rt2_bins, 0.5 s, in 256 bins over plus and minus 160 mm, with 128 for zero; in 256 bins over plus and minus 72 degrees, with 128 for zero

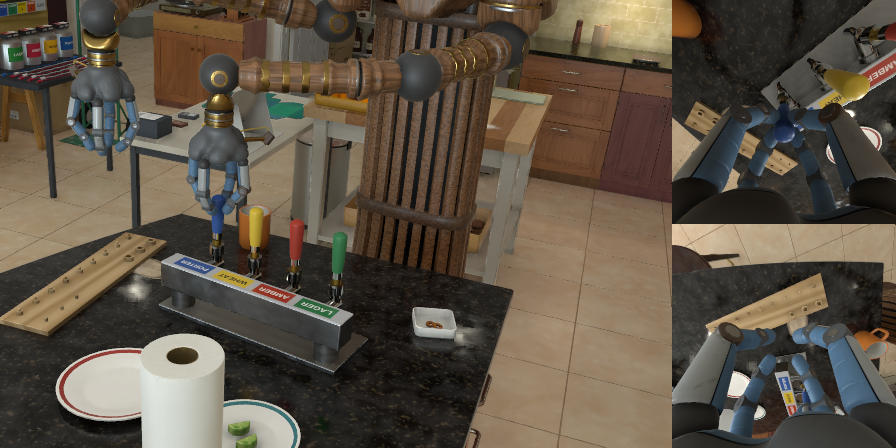R 782 -472 302, 0 0 -100, -49 87 0, 42, tips 0 -31 179, 31 0 179, 1 31 178, -31 0 179. L 784 -171 227, 0 0 -100, -6 100 0, 22, tips 0 22 178, 22 0 178, 0 -20 178, -20 0 178. Base. Camera 2074 653 860, -85 -36 -40, -42 90 8

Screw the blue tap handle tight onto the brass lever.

0 128 128 128 128 128 128 200 128 128 128 128 128 128 128 128 128 128 128 128 128 129 127 128 128 36 245 128 128 128 128 129 128 130 128 128 128 128 128 128 128 128
